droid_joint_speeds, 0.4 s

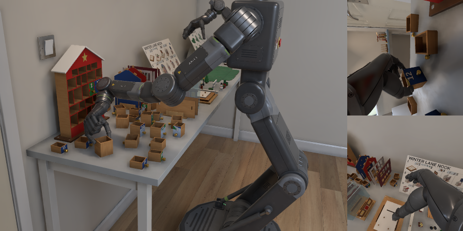R joints 3 61 34 99 90 -89 11, 383 -461 337, 0 50 -86, 100 0 0, 96, tips 15 -12 123, 21 106 124, 4 106 125, -13 107 122, -28 104 102. L joints 41 20 -37 55 -13 -109 53, 461 410 55, -61 35 -71, -50 -87 0, 30, tips 15 -15 124, 15 -77 125, 7 -43 71, -10 -40 63, -21 -39 57. Torso joints 376. Base. Camera -179 1388 587, 32 -88 -35, -94 -35 3

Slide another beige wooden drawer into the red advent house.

[0.00, 0.00, 0.00, 0.00, 0.00, 0.00, 0.00, 0.00, 0.000, 0.000, 0.000, 0.000, 0.000, 0.000, 0.000, 0.000, 0.000, 0.000, 0.000, 0.000, 0.000, 0.000, 0.000, -0.25, 0.40, -0.09, 1.00, 0.28, 0.16, -0.82, 0.85, 0.000, -0.007, -0.003, -0.001, 0.006, -0.004, 0.000, 0.000, -0.011, 0.000, 0.000, -0.010, 0.002, -0.001, -0.006, 0.000, 0.000, 0.000, 0.000]
